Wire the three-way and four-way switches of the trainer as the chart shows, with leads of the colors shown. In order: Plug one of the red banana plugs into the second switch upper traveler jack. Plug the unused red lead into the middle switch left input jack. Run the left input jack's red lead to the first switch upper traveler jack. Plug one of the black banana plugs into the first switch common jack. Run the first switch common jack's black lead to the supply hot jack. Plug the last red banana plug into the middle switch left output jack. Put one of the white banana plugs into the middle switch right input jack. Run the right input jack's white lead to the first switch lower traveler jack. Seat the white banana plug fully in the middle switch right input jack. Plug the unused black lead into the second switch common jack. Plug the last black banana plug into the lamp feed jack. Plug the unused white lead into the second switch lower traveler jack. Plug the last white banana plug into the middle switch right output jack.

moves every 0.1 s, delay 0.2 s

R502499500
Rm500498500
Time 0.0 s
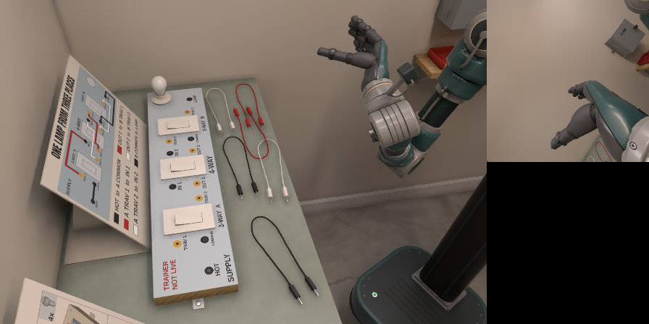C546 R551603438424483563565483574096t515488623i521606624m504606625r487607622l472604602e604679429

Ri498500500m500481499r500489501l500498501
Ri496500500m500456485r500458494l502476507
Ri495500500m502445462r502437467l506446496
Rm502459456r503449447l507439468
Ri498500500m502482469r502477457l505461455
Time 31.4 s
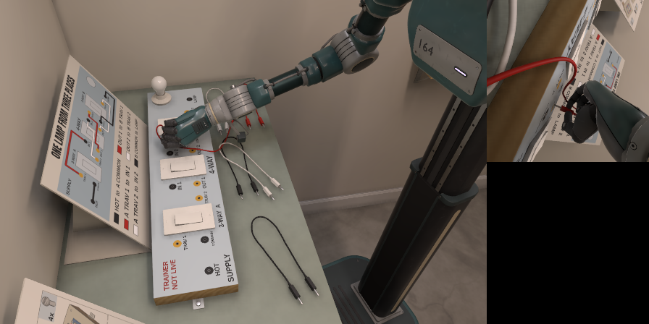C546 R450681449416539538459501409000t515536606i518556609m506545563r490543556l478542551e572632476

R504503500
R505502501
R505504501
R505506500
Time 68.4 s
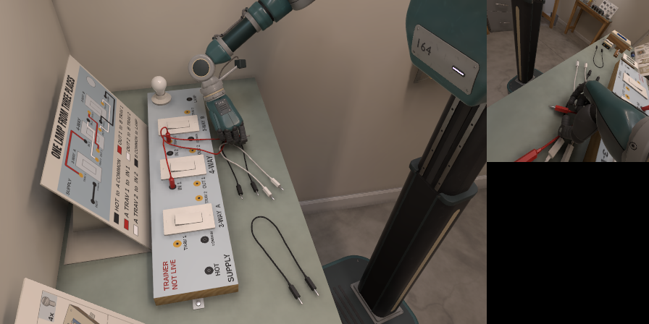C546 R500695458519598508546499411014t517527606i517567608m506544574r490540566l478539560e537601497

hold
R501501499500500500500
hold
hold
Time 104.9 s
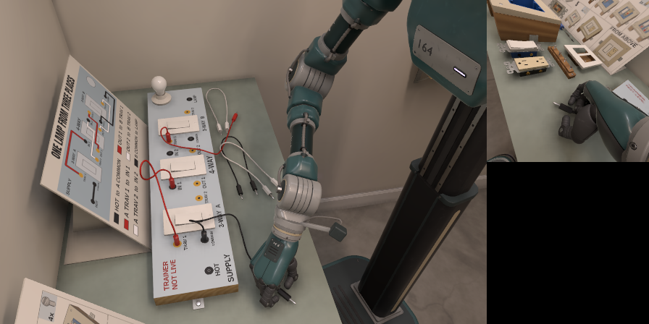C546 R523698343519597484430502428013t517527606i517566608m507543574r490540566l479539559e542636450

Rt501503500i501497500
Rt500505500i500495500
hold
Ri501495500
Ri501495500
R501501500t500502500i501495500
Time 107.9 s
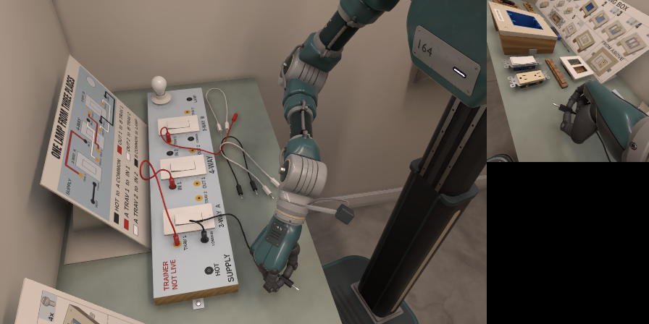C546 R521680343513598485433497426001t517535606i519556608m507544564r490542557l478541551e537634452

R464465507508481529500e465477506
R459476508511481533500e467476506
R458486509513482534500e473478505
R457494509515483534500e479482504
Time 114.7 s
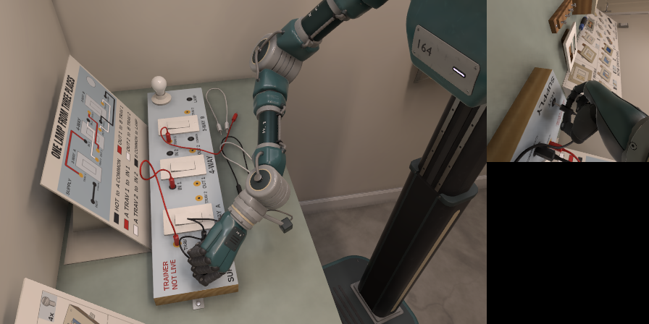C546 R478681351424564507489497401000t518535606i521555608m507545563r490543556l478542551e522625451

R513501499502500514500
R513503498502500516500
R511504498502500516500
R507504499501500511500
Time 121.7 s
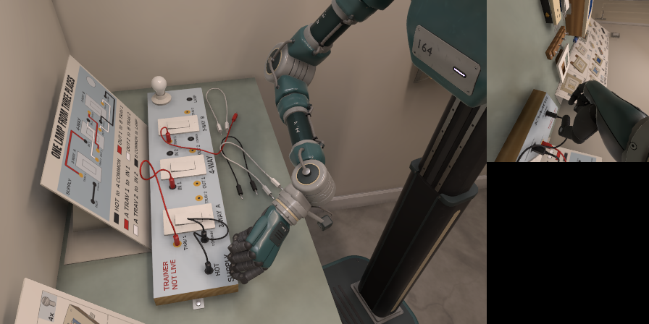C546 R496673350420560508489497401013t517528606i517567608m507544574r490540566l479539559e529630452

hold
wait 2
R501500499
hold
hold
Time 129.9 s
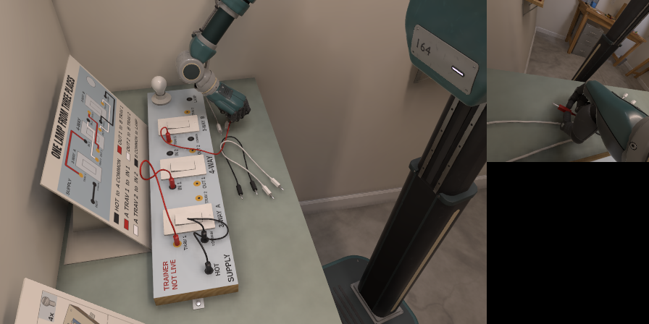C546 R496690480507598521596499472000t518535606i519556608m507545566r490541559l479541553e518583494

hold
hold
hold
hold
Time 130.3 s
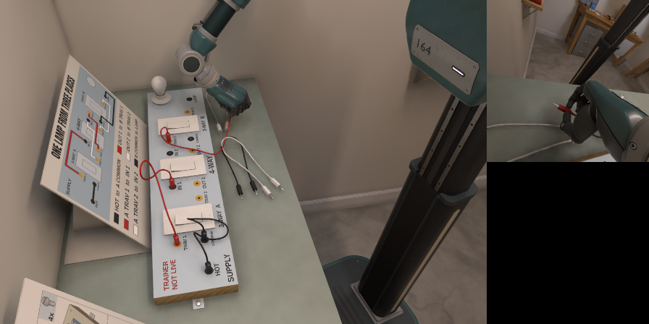C546 R496686480507598521596499472000t518535606i519556608m507544564r490542557l478541552e519581495

hold
hold
hold
R502493498501500500500
R502487496503500501500
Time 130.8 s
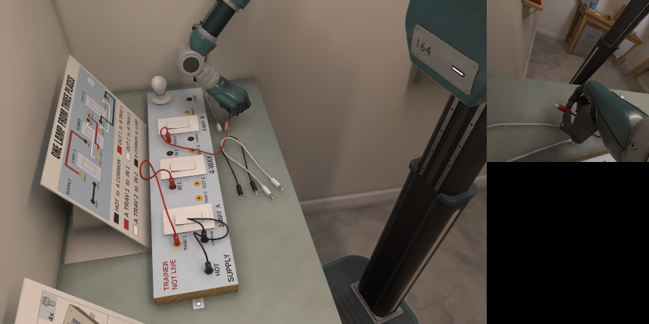C546 R496686480507598521596499472000t518535606i519556608m507544564r490542557l478541552e519581495

R500480491507499505500
R500476485510498509500
R498474475512499514500
R495474468512501519500
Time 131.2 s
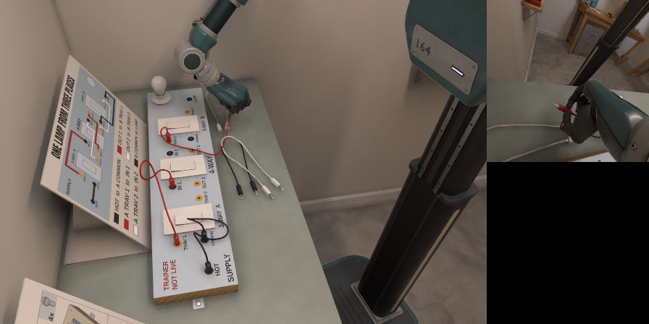C546 R496680478502596528596505473000t518535606i519556608m507544564r490542557l478541552e520577497

R491476461508505526500
R489479457504509530500
R488484456499514531500
R488488458494517531500
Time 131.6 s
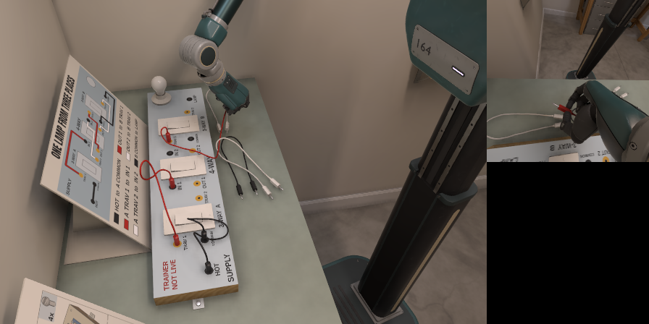C546 R491670465475587542588539473000t518535606i519556608m507544564r490542557l478541552e522572500

R489491461490520528500t500505498r499501499
R490493464487521526500t500506498i501494497
R490496468486522523500t500507497i501493496m500501499l500501499
R491498471485522520500i502492495e499502499
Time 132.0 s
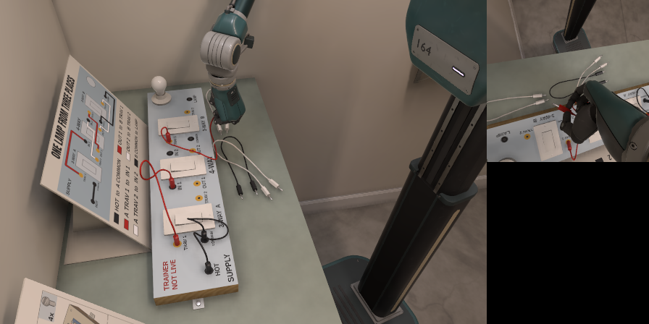C546 R485665448451575545554567449000t518535606i519556608m507544564r490543557l478541552e523573500

R492499473485521518500t501508496i502491495
R493499474485521517500t501509495i502490494r500500499
R493499476484521517500
R493499475484522516500
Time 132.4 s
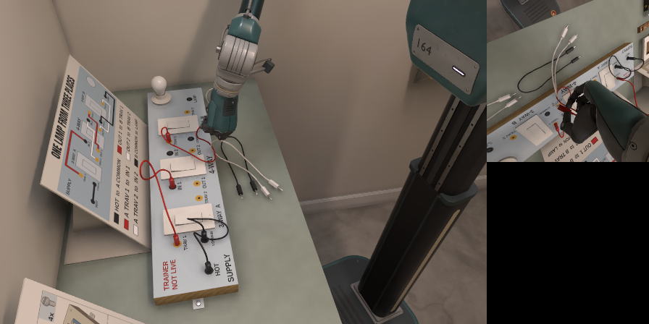C546 R480664436445569547514563424000t518535606i520555608m507545563r490543556l478542551e521575499

R492499475483523516500
R491500473482524517500
R491502473481526518500
R490505473481527519500
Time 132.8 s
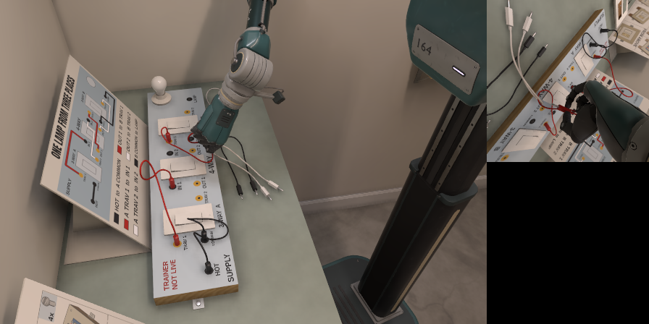C546 R476663425445567549474542413000t518535606i522555608m507545563r490543556l478542551e520584494

R490513476482526519500e496540472
R490520481485523517500
R493520490491514510500
R496517497497505504500
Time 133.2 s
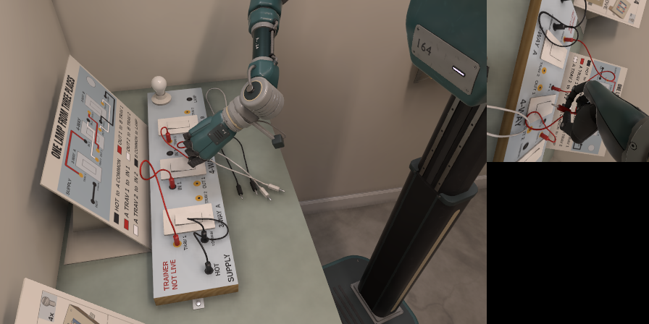C546 R472667415447567552435507424000t518535606i522555608m507545563r490543556l478542551e518600483

R498509500t502508496i499492495
Rt502505498i498494497
Ri498495497
Rt501504498i499496497
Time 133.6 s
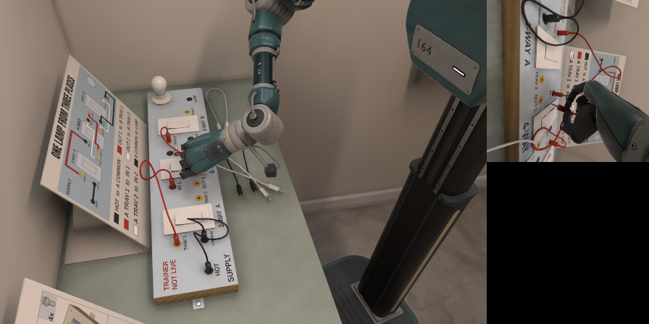C546 R470673414447566553429499430000t518535606i521555608m507545563r490543556l478542551e519604481

R501500500
Rr500500501
hold
hold
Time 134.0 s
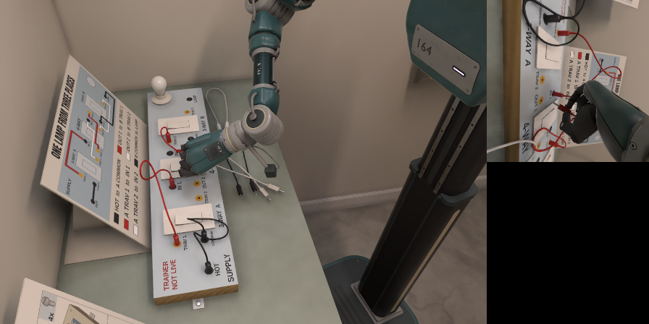C546 R470673414447566553429499430001t519535606i519556608m507545563r490543556l478542551e519604481

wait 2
R499505500502500500500
R497510501504499500500
R497513501504498500500
R498513501503498500500
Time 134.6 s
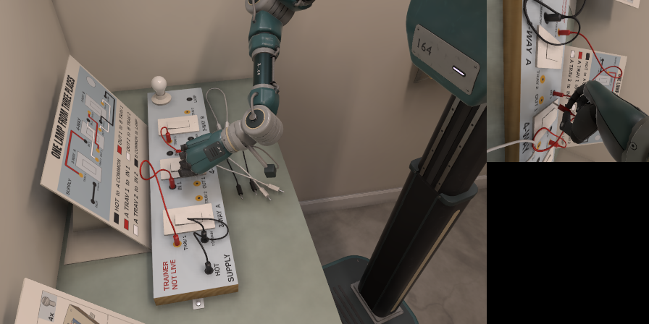C546 R469675414447565554429501430001t519535606i519556608m507545563r490543557l478542551e518605480

R500510500
R501507499
R502504499
hold
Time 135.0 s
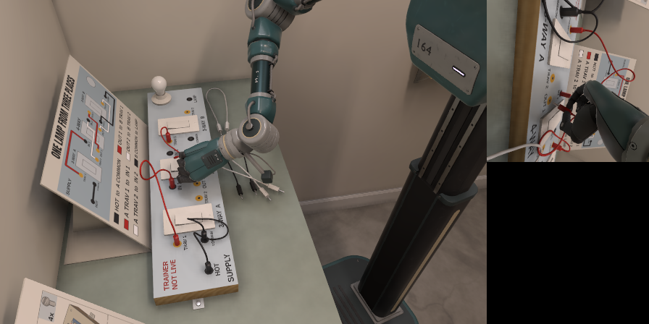C546 R468679414446563555430503428001t519535606i519556608m507545563r490543557l478542551e519607478

Rt501505498
Rt501506497i501495497r500500499
Rt501507497i501494497
Rt501508496i501493496
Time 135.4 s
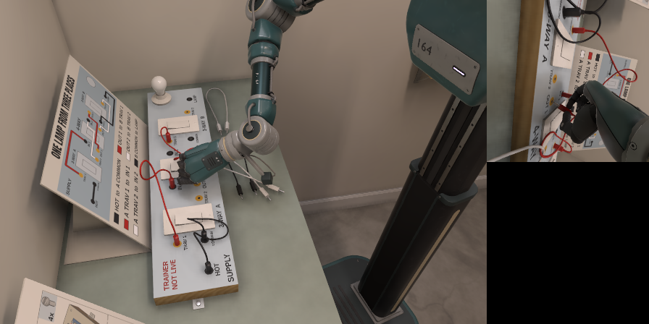C546 R468680415446563555430503428001t518535606i519556608m507545563r490543557l478542551e519607478

Rt501510495i502491495
R503501499
R505501499r500501500
R506502499
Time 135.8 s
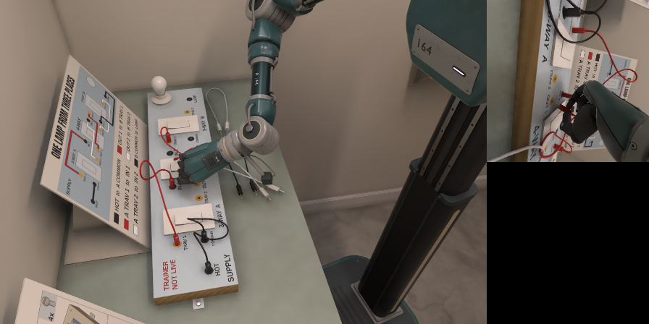C546 R468680414446564555430503428001t518535606i519556608m507545563r490543556l478542551e519607478

R505501499t501508496i500492495
R504502499t501507497i500493496
R504501499t501506497
R506500498501500501500t500504498i501496498
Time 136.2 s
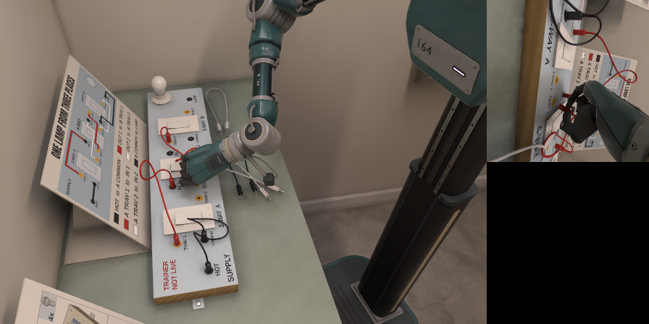C546 R470681414446564555430503428001t519535606i518556608m507545563r490543556l478542551e519608478

R507497497503500503500
R507497495507500506500t500505498i501495498
R506498493510500510500t500506497i501494496e498512483
R505500492512500511500t500507497i501493496
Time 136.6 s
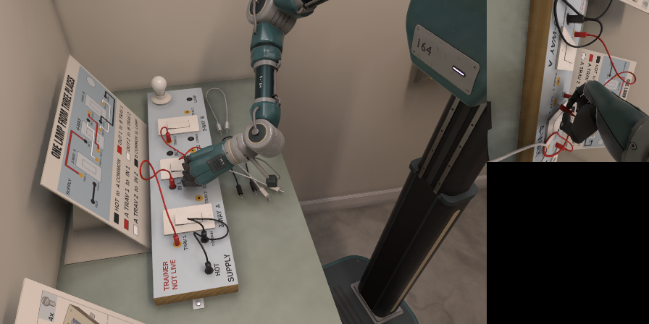C546 R471680413444561557430503428001t519535606i519556609m507545563r490543556l478542551e520610476

R504501492511500511500t500507496i502492495
R503500495507500507500t501508496i502491495
R503500498t501509495i502490494
Rt501508496i501491495
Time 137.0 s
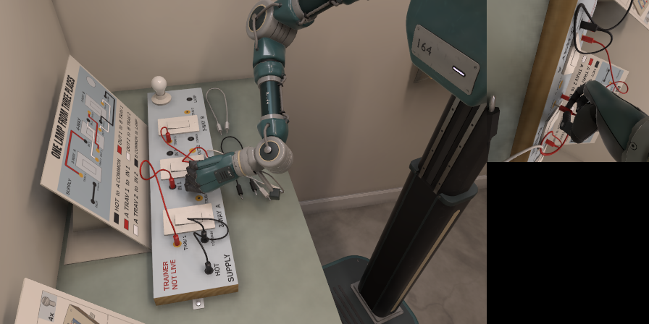C546 R473680411437542565430504429001t518535606i519556609m507545563r490543556l478542551e520615469

Rt501505497i501494496
Rt500504498i501495497
hold
hold
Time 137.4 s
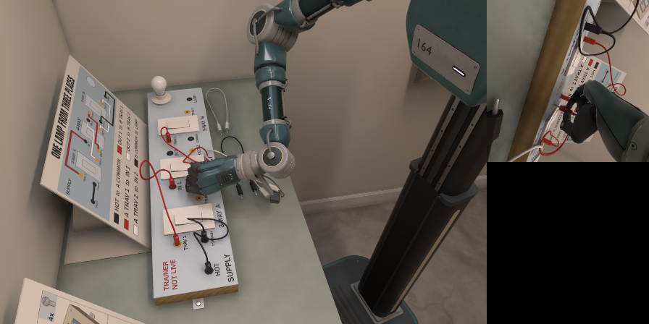C546 R473680411437541565430504429001t518535606i518556609m507545563r490543556l478542551e520615468

hold
hold
Rt501504498
hold
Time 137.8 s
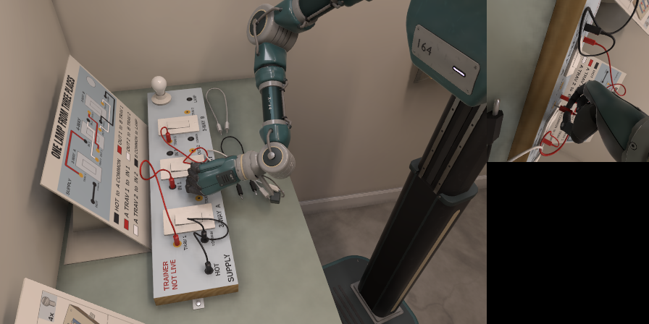C546 R473680411437541565430504429001t518535606i518556609m507545563r490543556l478542551e520615468

Rm500499501r500499500
Ri501494497
Rt501506497i502493496r500499501l501499501
R500500501t501510495i502490494
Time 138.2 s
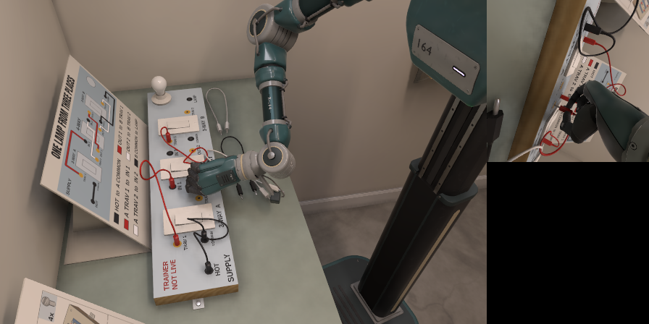C546 R473680411437541565430504429001t518535606i518556609m507545563r490543556l478542551e520615468

R500501502t501512494i502488492r500501500
R500504502i502487492m500501499r500501499l500501500
R502505500t501510495i502488493l500501499
R506506499t501512494i500486490
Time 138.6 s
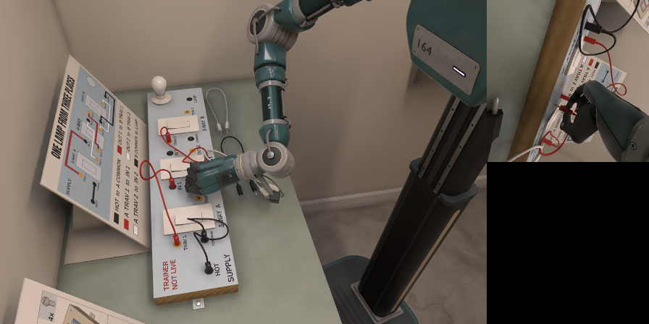C546 R472680412437541565430504429000t518536606i521557609m507544564r490543557l479541552e520615469

R506504498t503514492i502484489
R504503499t504516490i504483487
Rt504518489i505481486
Rt504520487i505479484
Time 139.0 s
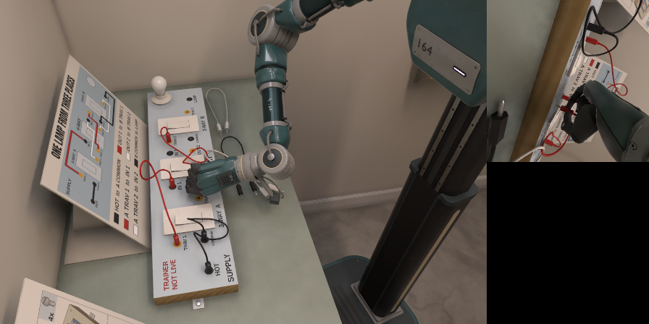C546 R473681411437541565429504429000t517536606i519556609m507545563r490543556l478542551e520616468

hold
R503501500
R503503501
R503506502
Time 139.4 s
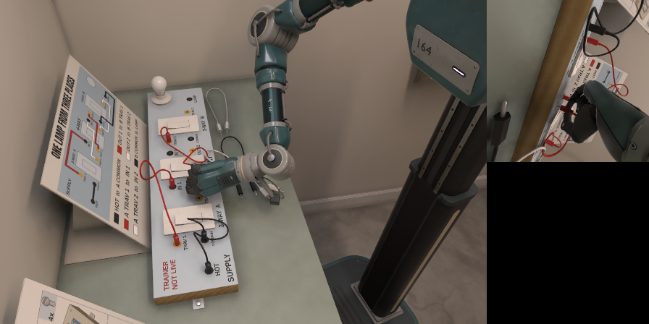C546 R473682411437541565430504429000t517536606i518556609m507545563r490543556l478542551e520616468

R504508502
R506511502
R507512502
R507512502
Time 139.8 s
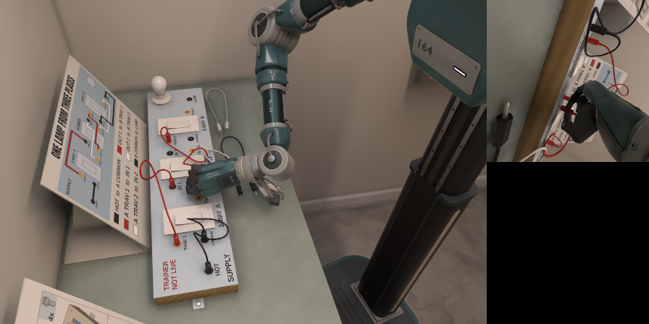C546 R473683411436541565429503429000t516536606i518556609m507545563r490543556l478542551e521616468

hold
R507508502
hold
hold
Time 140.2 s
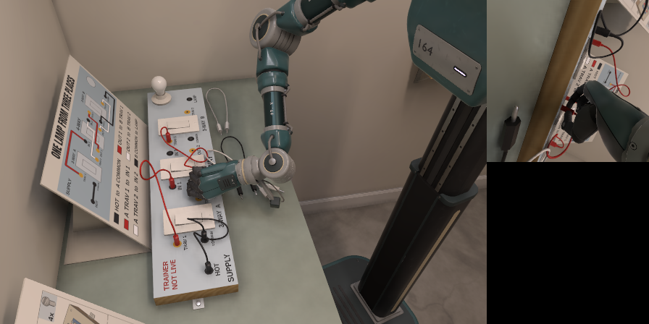C546 R473684411436541565429502429000t516537605i518557609m507545563r490543556l478542551e521617467

R504502500t504518489i505480485
R501497499t503515491i504483487
R501496499t503513492i504484489
R501496499t502512493i503486490
Rt501511494i503487491
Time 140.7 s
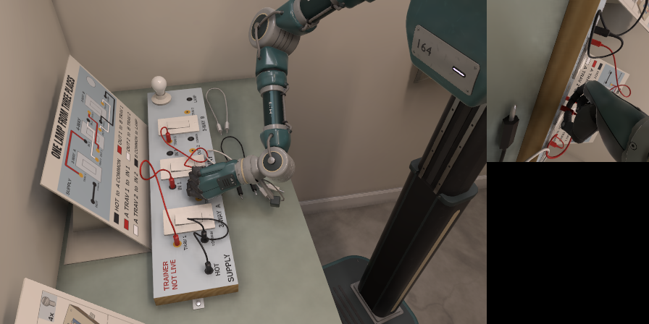C546 R473684411437542565429504429000t517536606i518557609m507545563r490543556l478542551e521617468

Rt501510494i503488492
Rt501508496i502491494
Rt500503498i501497498
Rt500499500i500501500
Ri500501500
Rt500498500i500502500
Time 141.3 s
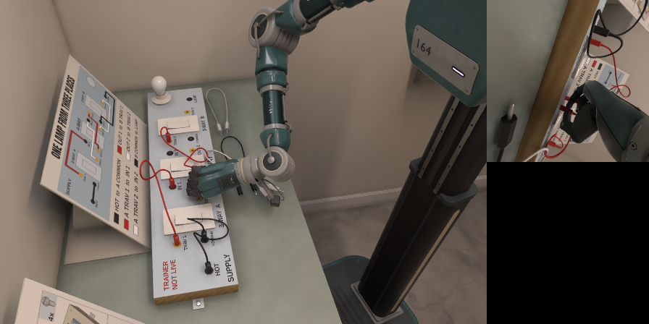C546 R473683411437541566430504429000t518536606i519557610m507545563r490543556l478542551e521617468

Rt500497501i500503500
Rt500494501i499507499m500499502r500499501l500499501
Rt499492501i499508499m500499505r500500503
Rt499495501i499506499m500500506r500499504l501498505
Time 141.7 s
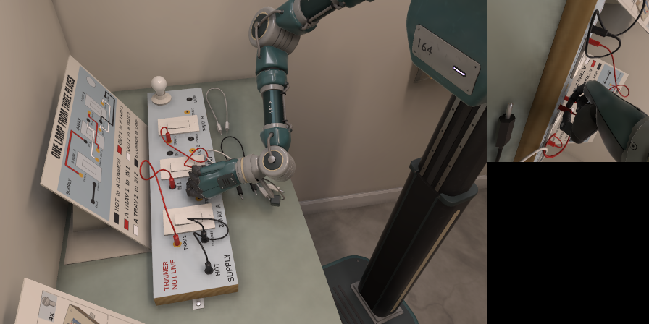C546 R473683411437541565430504429004t518533606i519560609m507545563r490543556l478542551e521617468

Rt499498499m500500506r500499503l500499503
R502499499t500500499m500500505r500497504l501499506
R504497497m500499505r500498504
R507495494l501499504
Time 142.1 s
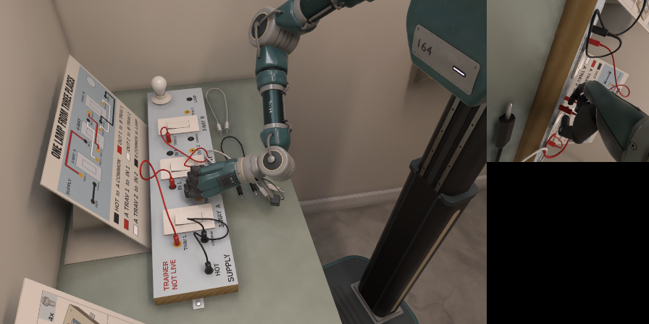C546 R473683411437541565430504429013t517528607i517567608m507544570r490542560l478540555e521617468

R512493489499500499500r500500502
R516491486497500497500r500500502e498501496
R518488483495500495500e497499499
R517485483493500493500e497497502
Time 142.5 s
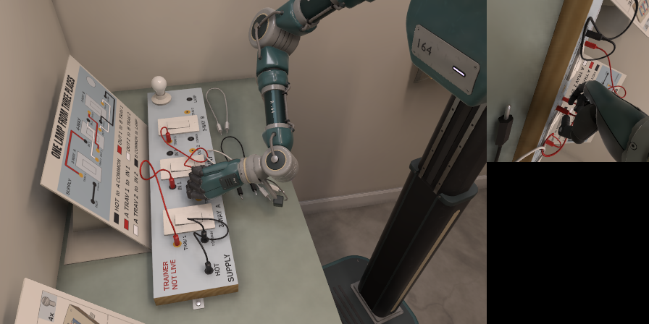C546 R476681408437543565430504429013t518528606i517567608m507544574r490540564l479539559e521617467

R514482486492500492500
R510480491492500492500
R506487495495500495500
R503495498
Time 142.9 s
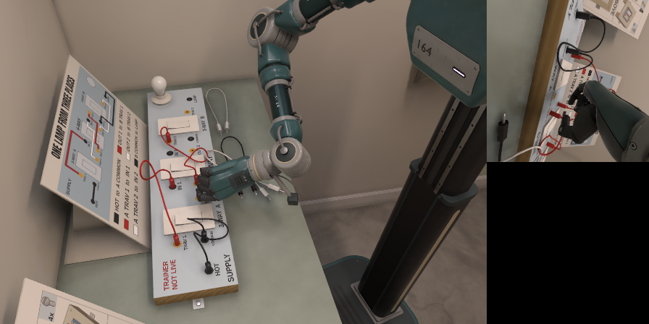C546 R483675402442556559430504428013t518528606i517567608m507544574r490540566l479539559e519615469

hold
hold
hold
hold
hold
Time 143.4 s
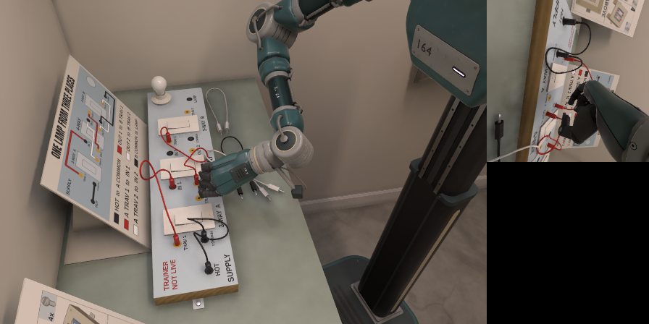C546 R483673401444559558430504428013t518528606i517567608m507544574r490540566l479539559e519615469

R508498498500501499500
R515495497501502496500
R524494496505502488500
R528494497508501480500
R526497501508499474500
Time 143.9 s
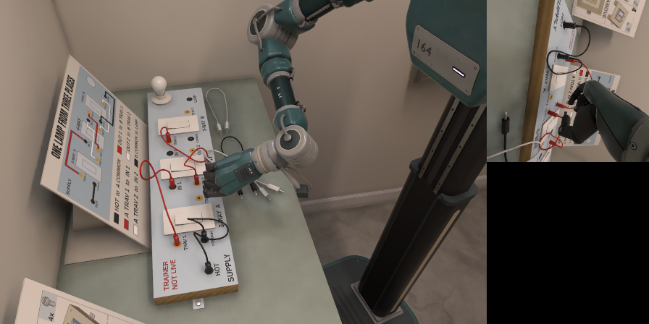C546 R489671400450562561430512430013t518528606i517567608m507544574r490540566l479539559e520616468

R521500506507497471500e492489505
R516503509505496469500e491484510
R513504510502495469500
R514505512497494469500
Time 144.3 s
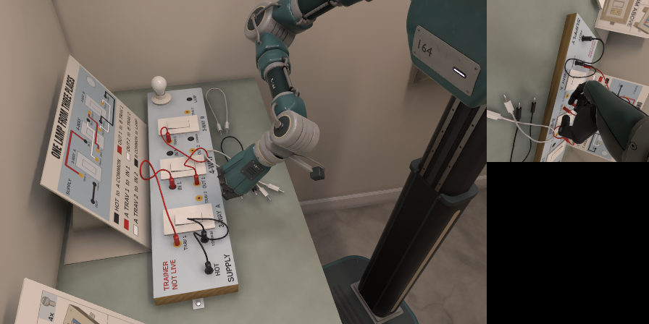C546 R499672402474571566445545430013t518528606i517567608m507544574r490540566l479539559e517613469

R515505513493493469500
R515505514487493470500
R515505515482494472500
R516505516477495476500
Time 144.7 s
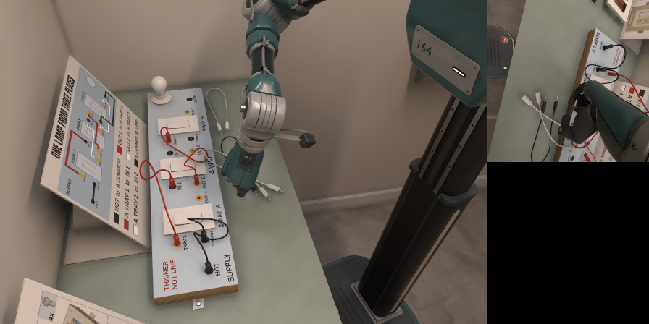C546 R506674407502582557476556421013t518528606i517567608m507544574r490540566l479539559e517604479

R517505517473497481500
R516506517471499488500
R514510516471502494500
R511517513476504498500i500499499
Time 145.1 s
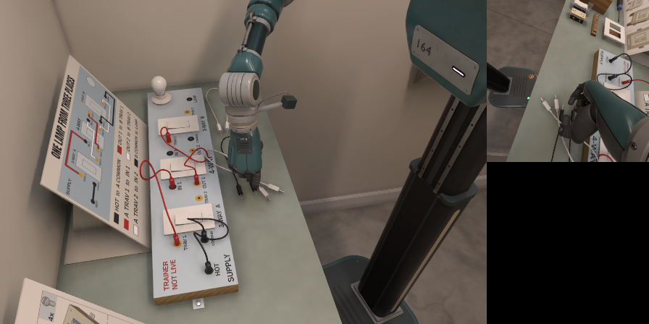C546 R514677413524594526495528404013t518528606i517567608m507544574r490540566l479539559e525593495

R507523509482504501500
R504523505490503502500
R502519502
R502510500
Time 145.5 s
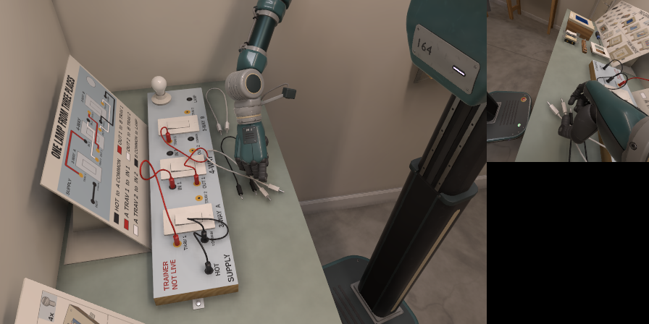C546 R517685416526597498491501400013t518528606i517566607m507544574r490540566l479539559e531590500

R502504500500500500500
hold
hold
hold
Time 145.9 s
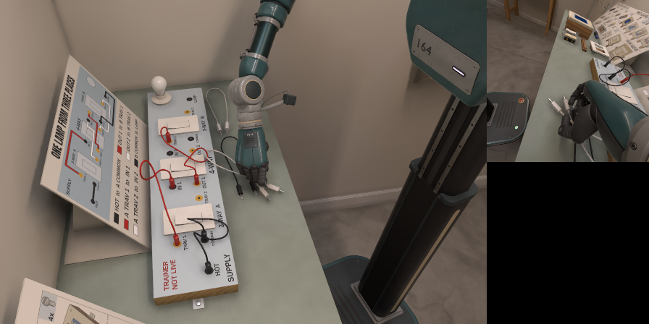C546 R517688416525597498490500400013t518528606i517566607m507544574r490540566l479539559e532592500

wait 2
R506506496500499500500t500501500i500499500
R510513493500497500500t500504499i500496499m500500499r500501499l500500499
R512517492500496500500t500501500i500499500m499500500r500501500l500500501
R510517493500496501500t500504499i500496499m500500499r500501499l500500499
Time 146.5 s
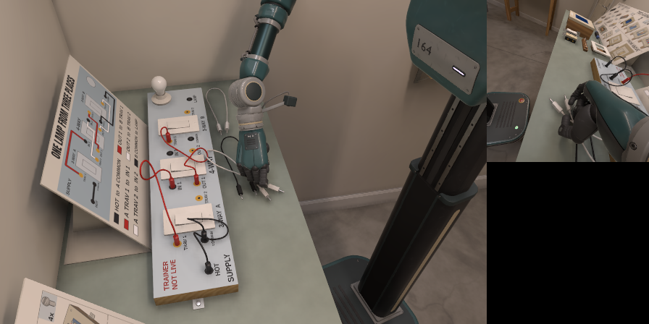C546 R519691415526597498492500400011t518529606i518565607m507544574r490540565l479539559e532594498

R507515495t500499500i500499500m500500501r500500501l500500501
R504511497t500503499i500496499m500500499r500500499l500500498
R502506499t500499501i500502501m500500501r500500501l500500501
Rt500499501
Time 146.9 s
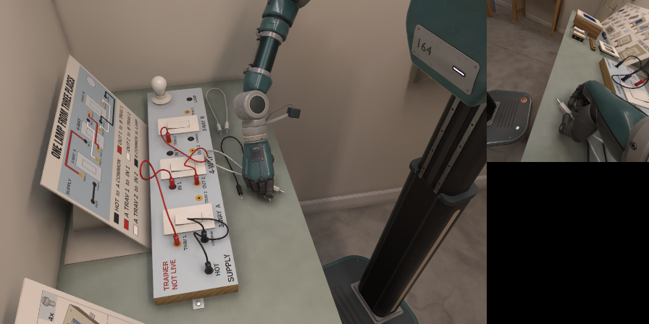C546 R521697413525597499496500400008t518531605i518562607m506543574r490540565l479539559e532599496

R502501500l500500501
Rt500498501
hold
Rt500497501
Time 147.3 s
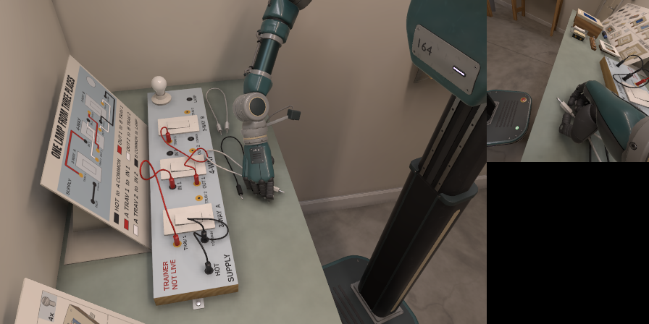C546 R521697413525597499495500400008t518531606i518564607m506544574r490541566l478539560e532600496

Rt500502501i500497500
Rt500503501i500496500
hold
Rt500503500i501495500
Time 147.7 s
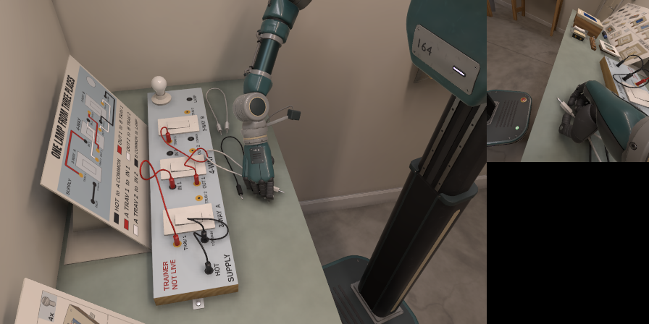C546 R521697413525597499495500400006t518532606i518562608m506544574r490541566l478539560e532600496

Rt500503500
Rt500501500i499500500
Rt500502499i500498499m500500499r500500499l500500499
Rt501505497i501495497m500500497r500500497l501500497
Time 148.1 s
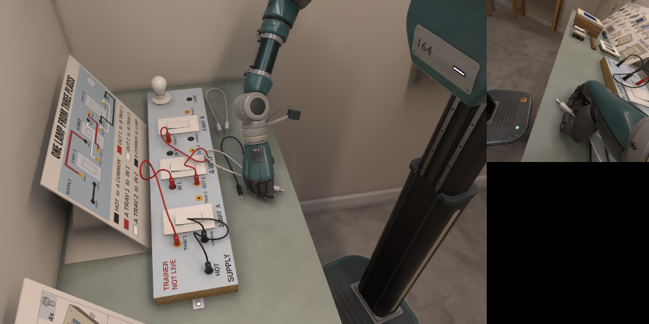C546 R521697413525597499495500400003t518533606i519559608m506544574r490541566l478539560e532600496

R502500499t501507496i502492496
R502497499t501507497m500500497r500500497l501501497
R502493499i501494498m500500497r500500497l501501497
R501490499t501505499i500496499m500500497
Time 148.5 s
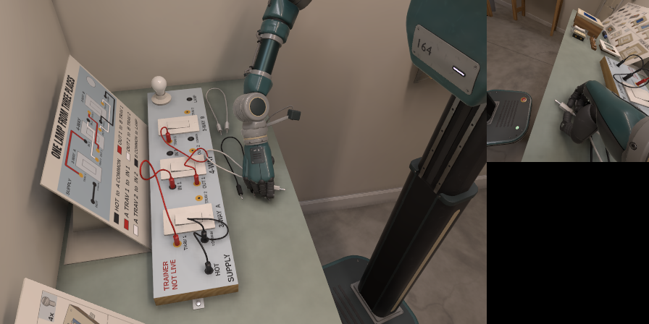C546 R521697413525597499495500400000t518535605i519557606m506544571r490541563l479539557e532599496

R501488500t500503500i499498500m500500497r500500497l500500498
R501485499t501503499m500500497l500500498
R501483499m500500497r499500497l500500498
R501482499t501505498i501496498m500500497r499501498l500501498
